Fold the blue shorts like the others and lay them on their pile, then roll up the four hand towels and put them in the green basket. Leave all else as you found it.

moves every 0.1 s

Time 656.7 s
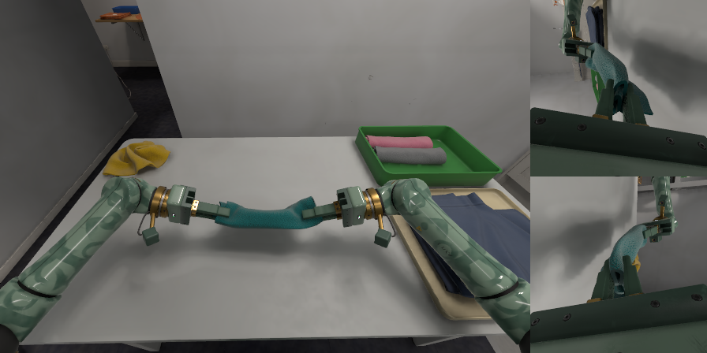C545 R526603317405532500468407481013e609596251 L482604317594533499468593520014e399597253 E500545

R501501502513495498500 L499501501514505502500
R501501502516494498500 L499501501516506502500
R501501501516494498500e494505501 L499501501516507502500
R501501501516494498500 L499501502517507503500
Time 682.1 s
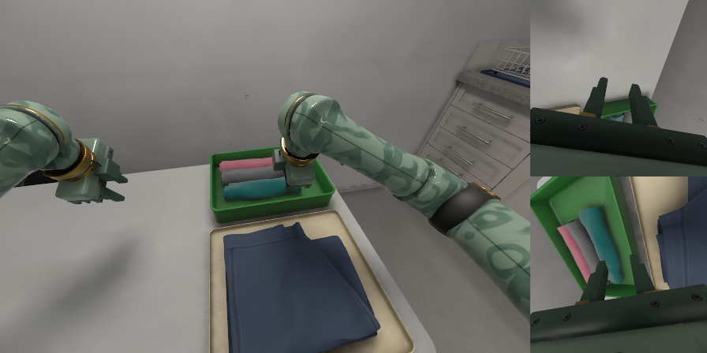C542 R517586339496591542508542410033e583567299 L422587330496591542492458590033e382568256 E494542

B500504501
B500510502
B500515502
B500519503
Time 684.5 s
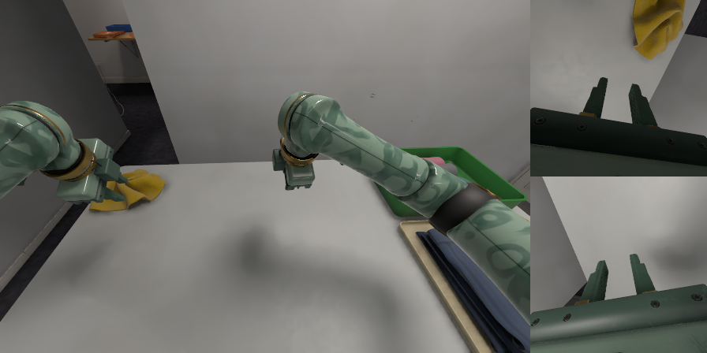C542 R518586339496591542508542410033e587567299 L422587330496591542492458590033e386568257 E494542

B500563511
B500562511
B500559510
B500556510
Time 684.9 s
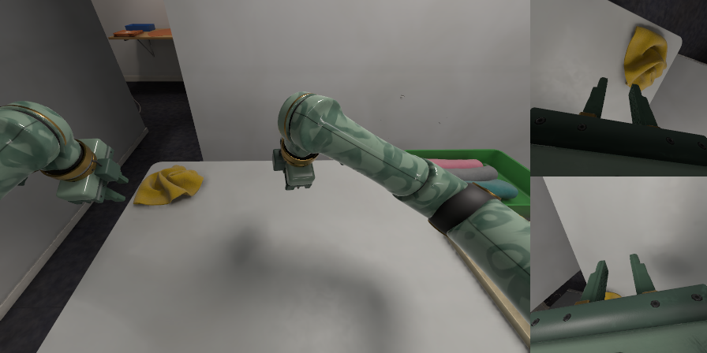C542 R518586339496591542508542410033e587567299 L422587330496591542492458590033e386568257 E494542

B500554510
B500551509
B500547508
B500543508
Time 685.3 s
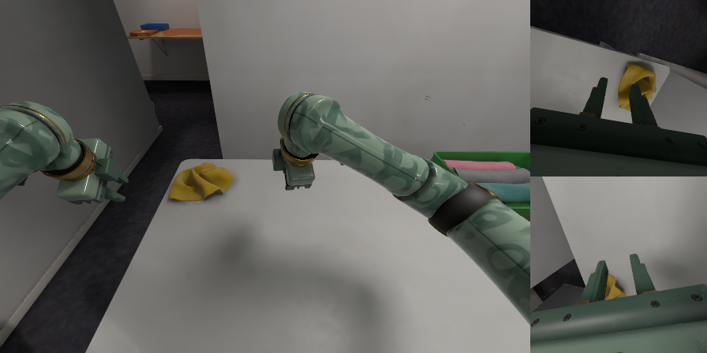C542 R518586339496591542508542410033e586567299 L422587330496591542492458590033e385568257 E494542

B500539507
B501535506
B501530506
B500525505
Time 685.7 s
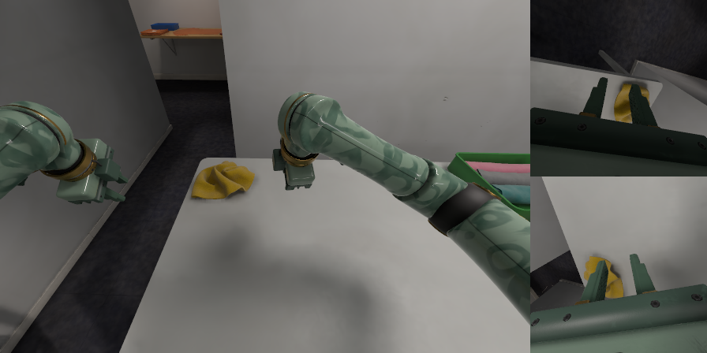C542 R518586339496591542508542410033e585567299 L422587330496591542492458590033e384568257 E494542

B500521503
B500516503
B500511502
B500506501
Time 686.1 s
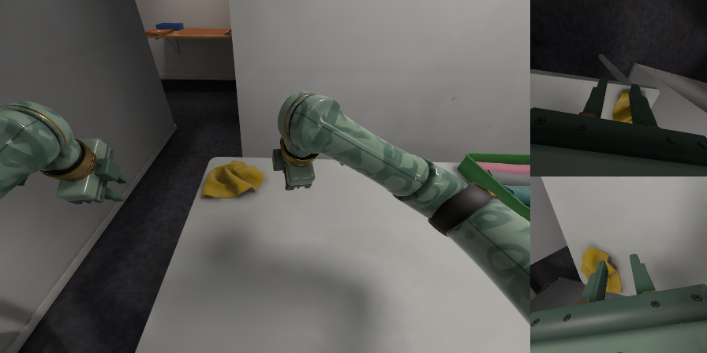C542 R518586339496591542508542410033e584567299 L422587330496591542492458590033e383568257 E494542

hold
hold
hold
hold
E502499
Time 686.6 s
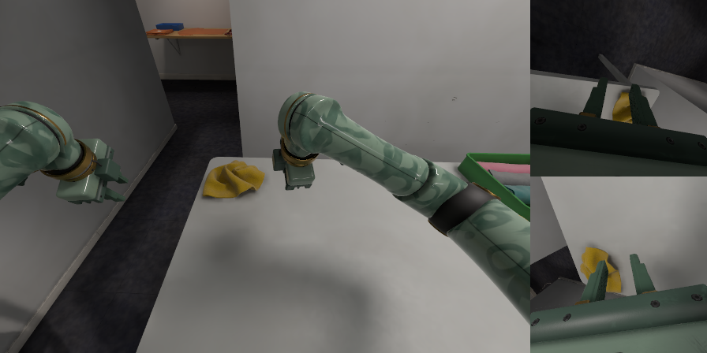C542 R518586339496591542508542410033e583567299 L422587330496591542492458590033e382568257 E494542

E516497
E536494
E550492
E544492
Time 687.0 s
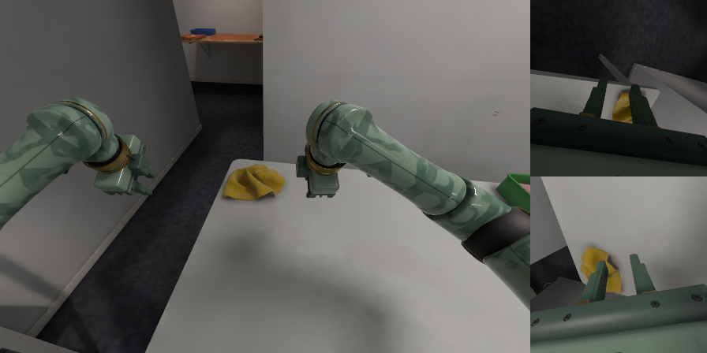C541 R534586335502591542495542409033e593568286 L438588340502591542505458591033e388569273 E502541

hold
hold
hold
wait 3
R500500500
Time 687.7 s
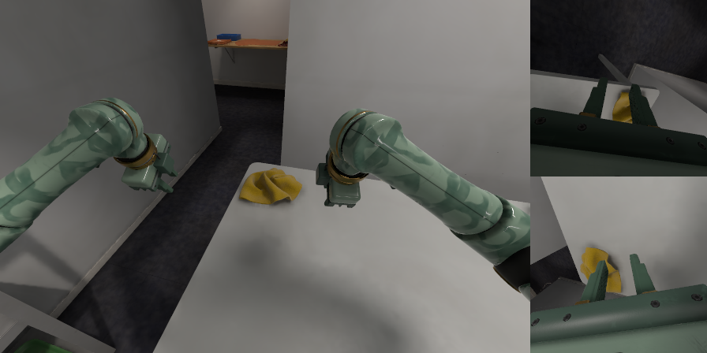C540 R541586333505591542489542410033e597568280 L445588344505591542510458590033e391569281 E506540

R500503503501502503500
R499506507501505506500
R499511512502508509500
R499514517503510511500
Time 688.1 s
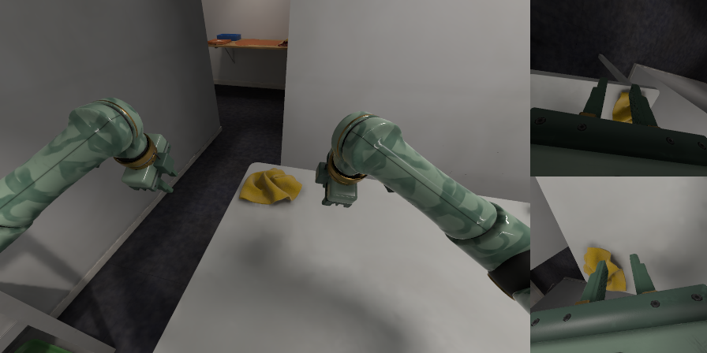C540 R541589336500590543480542412033e596573279 L445588344505591542510458590033e391569281 E506540

R499516518503511512500
R500516518504512513503
R500515518504512513500
R500515518504511513500
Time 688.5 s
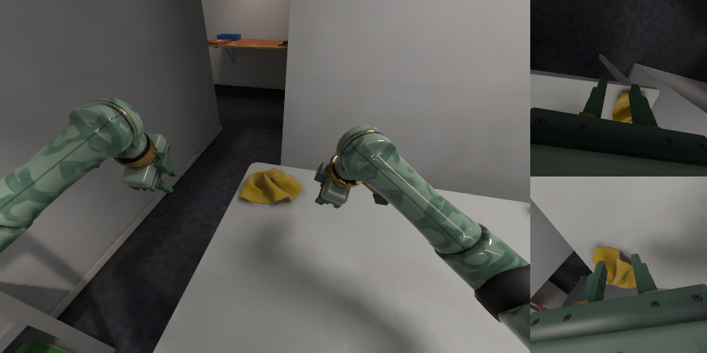C540 R540596344491588548458540419036e593581275 L445588344505591542511458590033e391569281 E506540

R499515519504511513500
R499515519504512513500e492517491
R499515518504512513500
R499515518504511513500
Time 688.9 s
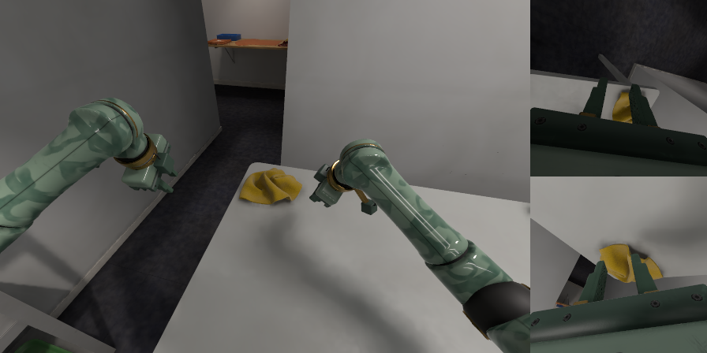C540 R540603353484583554438534430036e591588272 L445588344505591542510458590033e391569281 E506540

R499515518504511513500
R500515519503512512500
R500514519503512512500
R500514518504511513500
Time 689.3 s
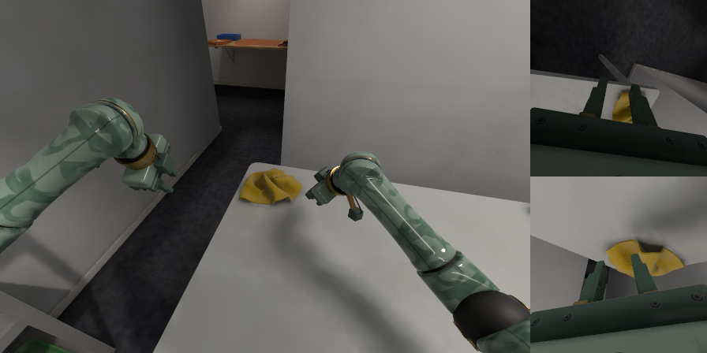C540 R540610361479577560421523443036e587592270 L445588344505591542510458590033e391569281 E506540

R500514518504511513500
R500515518504512513500
R500514519504512513500
R500514518504511512503
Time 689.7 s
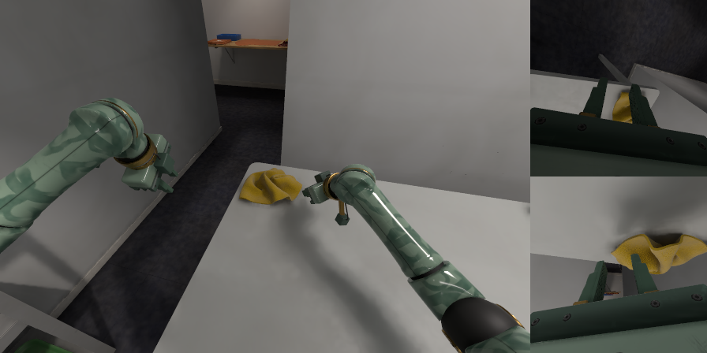C540 R541616369476569568410510458036e584596268 L445588344505591542510458590033e391569281 E506540

R500511514503509510500
R500507509502507507500
R500503504501503504500
hold
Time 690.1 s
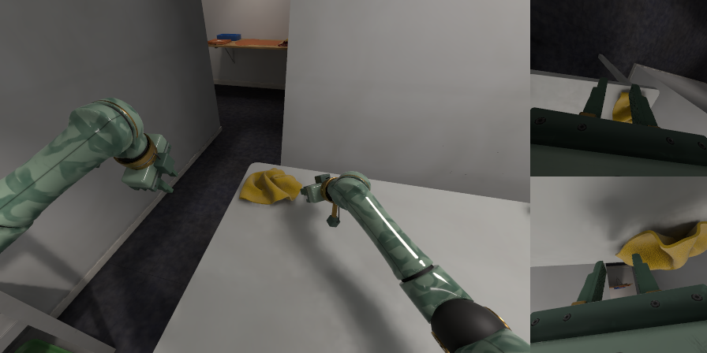C540 R541620374475565572406500467039e581597268 L445588344505591542510458590033e391569281 E506540

hold
R500499500
R500499501500501500500
R498499504499504500500
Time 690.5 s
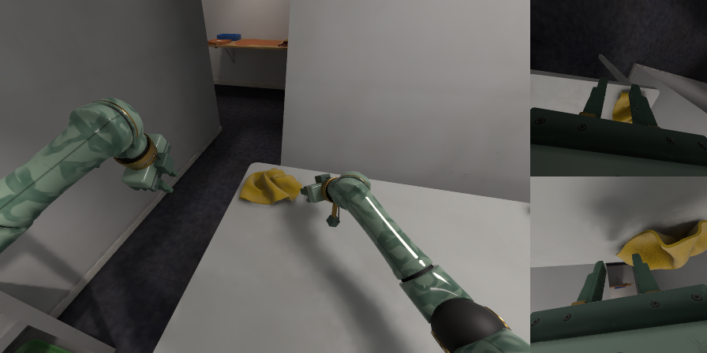C540 R541620375476565572405500468039e580597268 L445588344505591542510458590033e391569281 E506540

R497499507497507500500
R495500511495511499500
R494500514494515499500
R493500516494516499500
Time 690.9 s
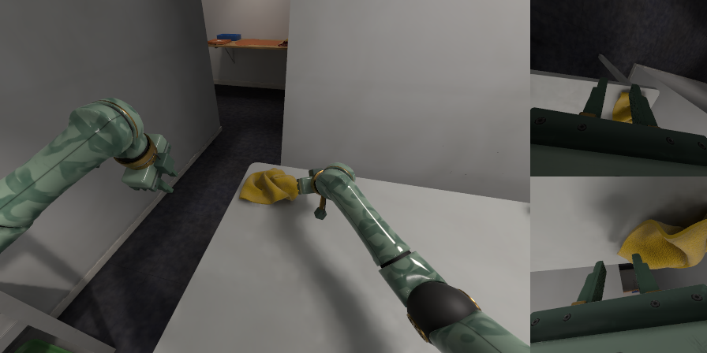C540 R538620380488570570401498485039e572594273 L445588344505591542510458590033e391569281 E506540

R493500516493516498500
R492500515493516498500
R492500514494516499500
R494500511495513499500
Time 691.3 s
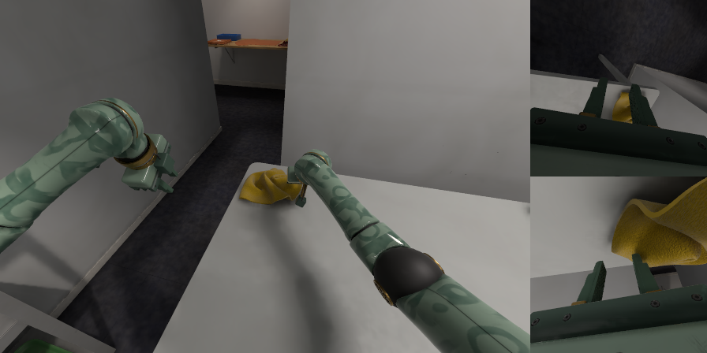C540 R535621387505577564400499508039e558582282 L445588344505591542510458590033e391569281 E506540

R497499507496509499500
R499499503
R499499501500502500500
hold
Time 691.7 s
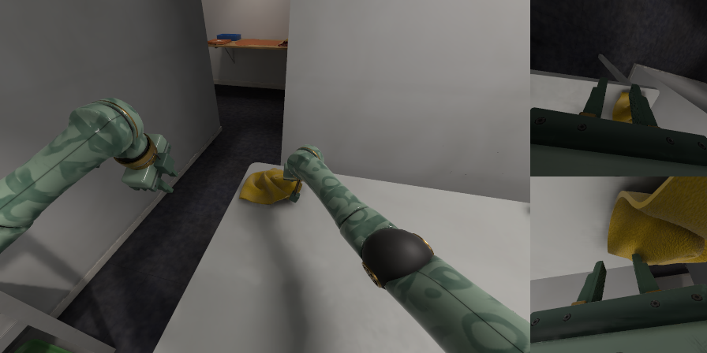C540 R534621388509579561401500514039e552575285 L445588344505591542510458590033e391569281 E506540

hold
R500502498
R501506497500499500500
R501508497
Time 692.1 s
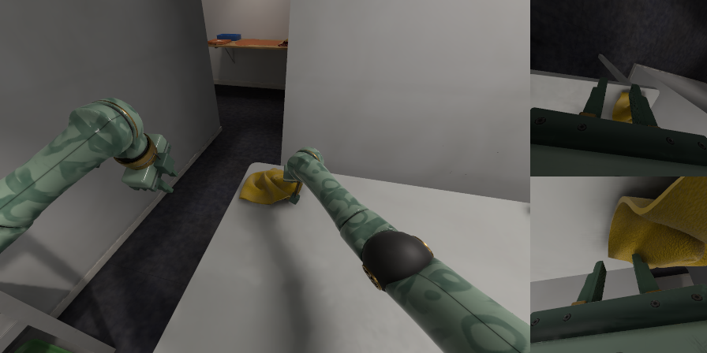C540 R535623387509579561401500514039e552576285 L445588344505591542510458590033e391569281 E506540

R501508497
R500508497
R500507497
R500505497499500500500
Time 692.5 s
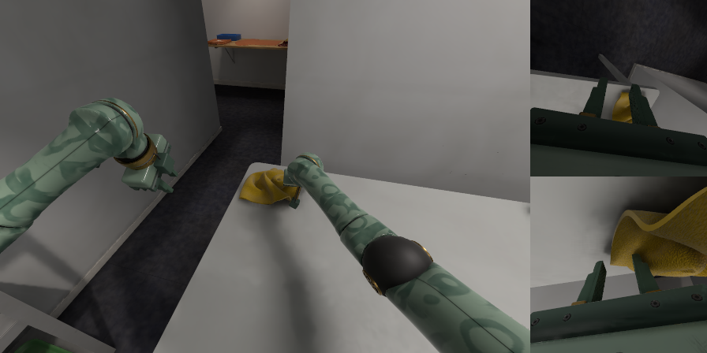C540 R535626386509579561401500514039e553577284 L445588344505591542510458590033e391569281 E506540

hold
hold
hold
R500500500501500504500
R500502500501500507491
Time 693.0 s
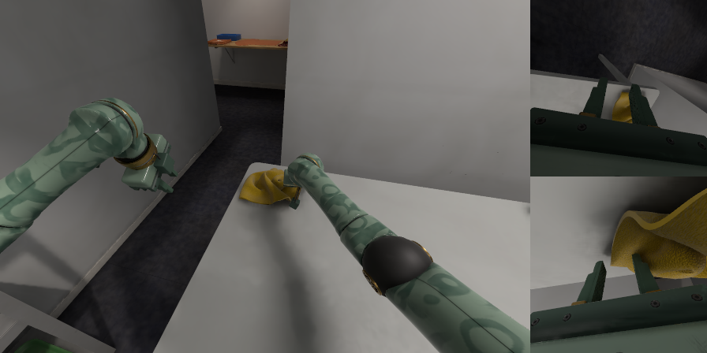C540 R535626386507579561401498514039e553578284 L445588344505591542510458590033e391569281 E506540

R499502500501500507500
R496500501501500506477
R494499501501500504500
R494499500501500501492
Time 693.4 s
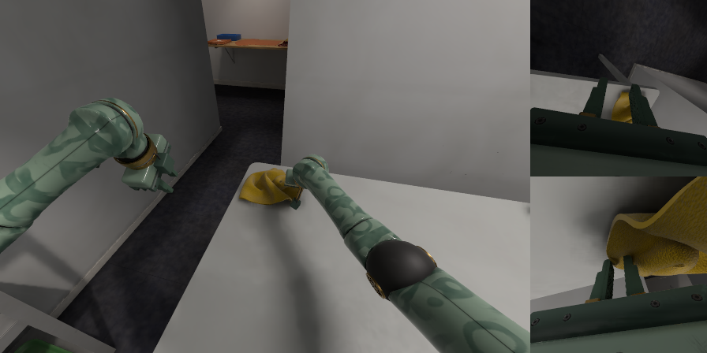C540 R533627387500578562401490514016e554579283 L445588344505591542510458590033e391569281 E506540

R495499500500500500492
R496499500500500500495
hold
hold
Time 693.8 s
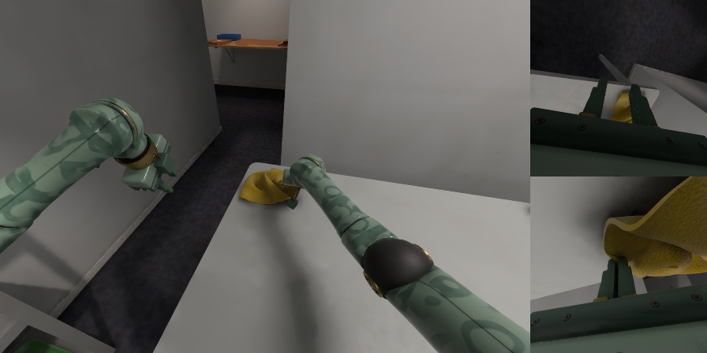C540 R532627387500578562401489514002e553579283 L445588344505591542510458590033e391569281 E506540

hold
R501493498500498499500
R502486496500497499500
R503479493499495498500
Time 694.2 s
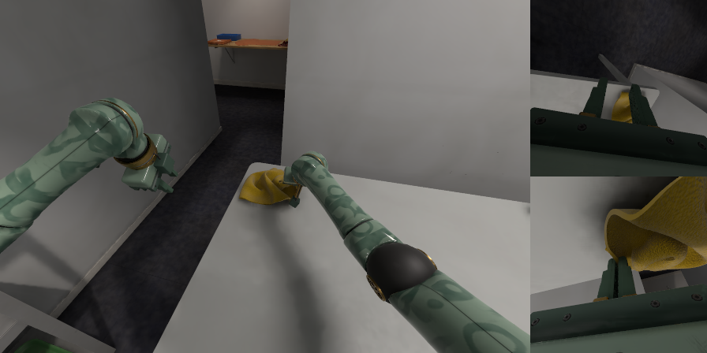C540 R532623386499578562401491510002e555580283 L445588344505591542510458590033e391569281 E506540

R504475490499494497500
R505473488499492497500
R506475486499491498500
R507477484499490498500
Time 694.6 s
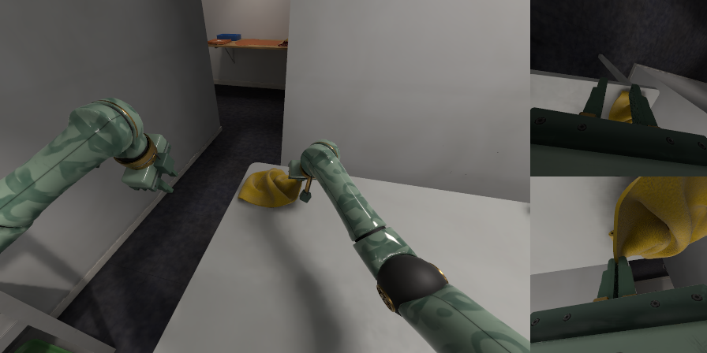C540 R534612380495579561400494498002e560585280 L445588344505591542510458590033e391569281 E506540

R508478482499490498500e516510494
R509478481499490498500
R510479479499490499500
R510480477499490499500
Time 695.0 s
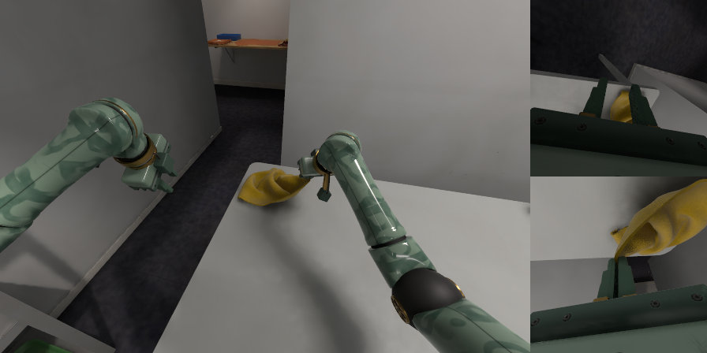C540 R538603372488579560401497484002e566590277 L445588344505591542511458590033e391569281 E506540

R511481475499490498500
R512484473499490498500
R513486473498490498500
R511489477498492499500
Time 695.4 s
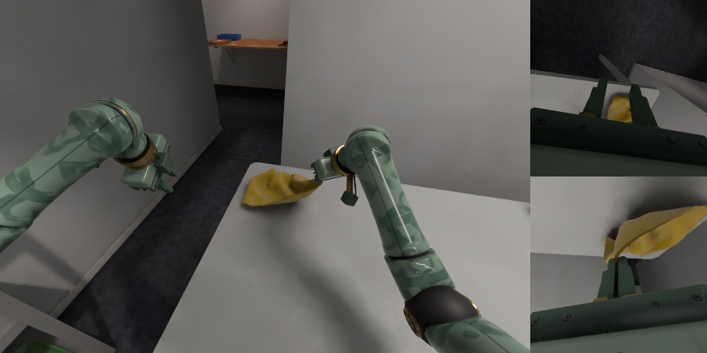C540 R543596361482580557404500470002e571594273 L445588344505591542510458590033e391569281 E506540

R507493483499495499500
R504497491499497499500
hold
hold
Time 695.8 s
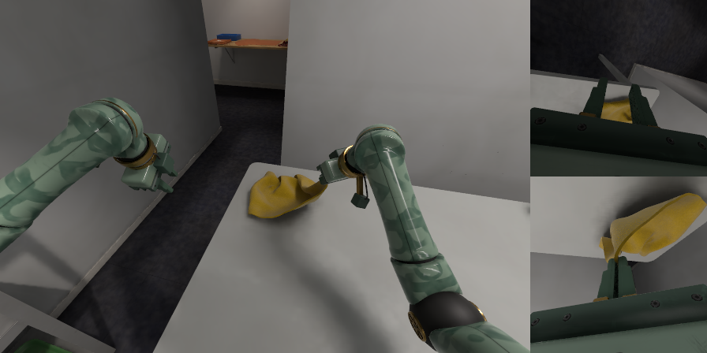C540 R545596357481581555406500467002e573595271 L445588344505591542510458590033e391569281 E506540

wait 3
R500499499
hold
hold
R499492493501496501500
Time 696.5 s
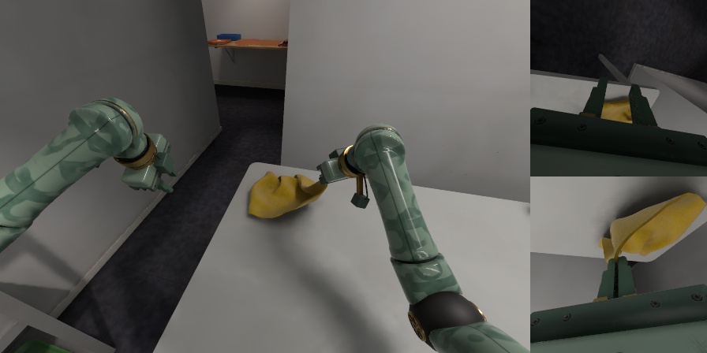C540 R545595357481581555406500467002e573595272 L445588344505591542510458590033e391569281 E506540

R499483485503492502500
R499473477504488503500
R498467471504485503500
R498464470504484503500
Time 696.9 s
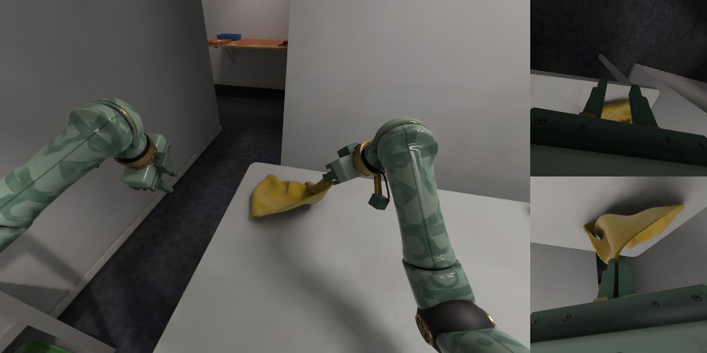C540 R544585348469577556412499453002e576596270 L445588344505591542510458590033e391569281 E506540

R497464470504483503500
R498464471504483503500
R498464472504483504500
R499464473503482505500
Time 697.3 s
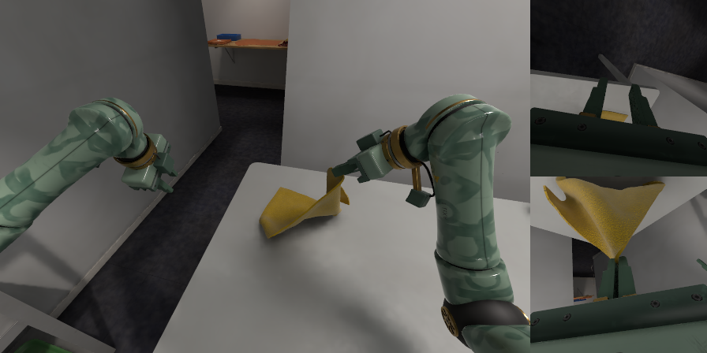C540 R543570336454572552426500433002e586591271 L445588344505591542510458590033e391569281 E506540

R499465474503482505500e523482504
R499466475503483506500e519483504
R498466475502483506500e517482504
R499465476502483506500e516481504
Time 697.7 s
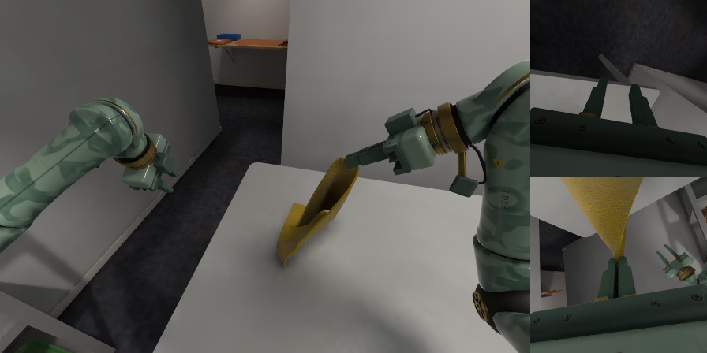C540 R543556325437566541444499417002e595584272 L445588344505591542511458590033e391569281 E506540

R499466476502483506500e514481505
R499467477502483506500e512482505
R500467478502483506500e510482505
R500467478502483506500e507482505
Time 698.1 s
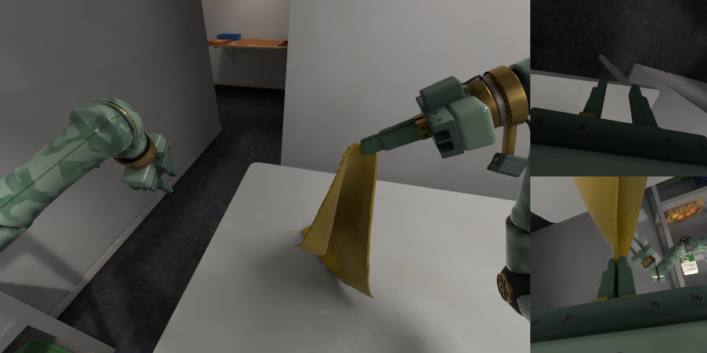C540 R543542316424559526466499406002e601576274 L445588344505591542511458590033e391569280 E506540

R500469480502484506500
R500476485502487505500
R500483490502491504500
R500491494501495502500
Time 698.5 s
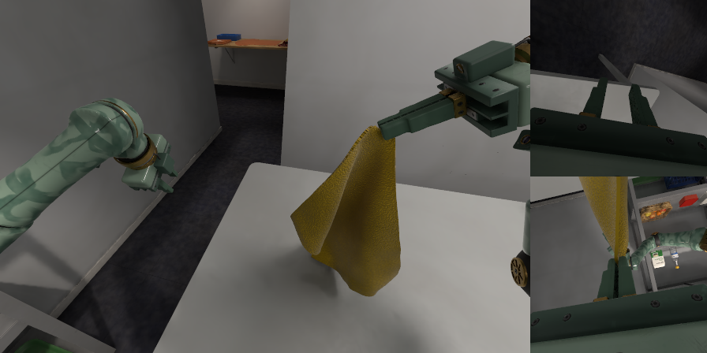C540 R543532309416553513485500401002e602570276 L445588344505591542510458590033e391569281 E506540

hold
hold
hold
hold
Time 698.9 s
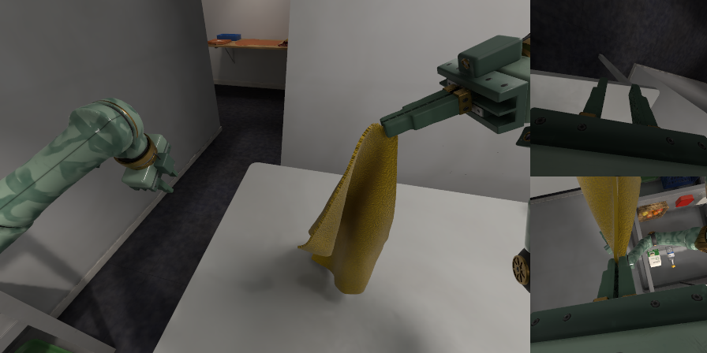C540 R543531309416553512486500401002e603569276 L445588344505591542511458590033e391569281 E506540

hold
hold
R499500499
hold
